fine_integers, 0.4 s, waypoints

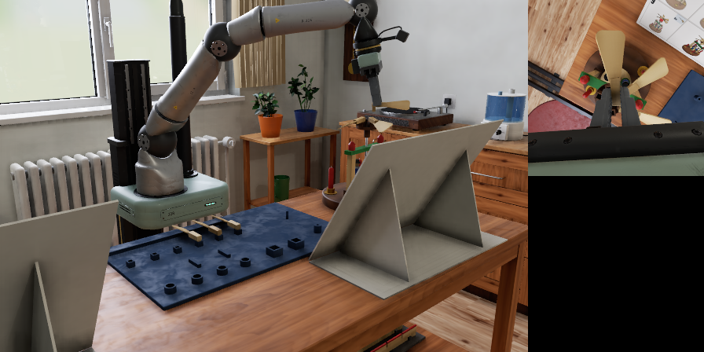R 588 345 283, 14 16 -98, 57 -82 -5, 11. Base. Camera 1387 -678 431, -75 61 -26, 63 77 -1
58825,34466,28272,-28835,-8892,-2811,1094,0,0,0

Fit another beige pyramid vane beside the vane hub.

58441,35946,26517,-28791,-8879,-2829,0,1,6,0
